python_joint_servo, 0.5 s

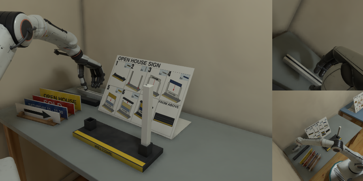R joints -49 46 61 -44 55 29, 633 560 72, 2 -11 -99, 94 34 -2, 37, tips 22 37 177, 30 96 178, 5 95 178, -18 97 173, -39 99 155. Torso joints 353. Base. Camera 161 -524 467, 56 76 -34, 81 -59 2
arm.servo_j([-0.860, 0.806, 1.059, -0.776, 0.953, 0.500])
arm.gripper.move(0.037)
arm.move_thumb(0.022, 0.037, 0.177)
arm.move_index(0.030, 0.096, 0.178)
arm.move_middle(0.005, 0.095, 0.178)
arm.move_ring(-0.018, 0.097, 0.173)
arm.move_little(-0.039, 0.099, 0.155)
torso.move(0.353)
base.move(0.000, 0.000, 0.000)

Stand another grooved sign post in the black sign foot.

arm.servo_j([-0.837, 0.858, 1.003, -0.679, 0.866, 0.524])
arm.move_thumb(0.021, 0.037, 0.176)
